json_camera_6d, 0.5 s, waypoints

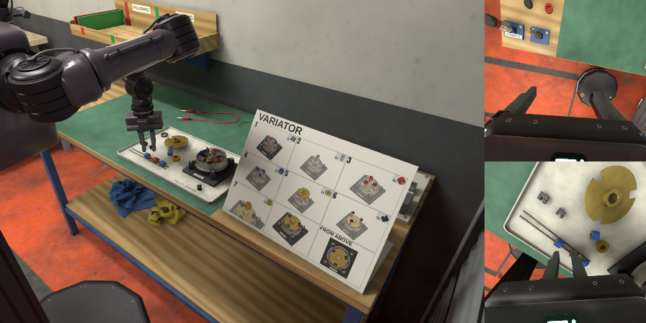R -316 -47 1155, 1 88 48, 99 -7 11, 22. L -795 -352 1202, 0 83 55, 86 29 -43, 110. Base. Camera 661, 0 -83 -56
{"right": {"position": [-0.316, -0.047, 1.155], "rotation": [-0.131, -0.473, 0.871, 0.991, -0.074, 0.108], "gripper": 0.022}, "left": {"position": [-0.795, -0.352, 1.202], "rotation": [0.516, -0.473, 0.715, 0.857, 0.288, -0.428], "gripper": 0.110}, "base": [0.000, 0.000, 0.000]}

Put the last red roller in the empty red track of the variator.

{"right": {"position": [-0.294, -0.040, 1.143], "rotation": [0.563, -0.450, 0.693, 0.827, 0.315, -0.466], "gripper": 0.022}, "left": {"position": [-0.795, -0.352, 1.202], "rotation": [0.516, -0.473, 0.714, 0.857, 0.289, -0.427], "gripper": 0.110}, "base": [0.000, 0.000, 0.000]}
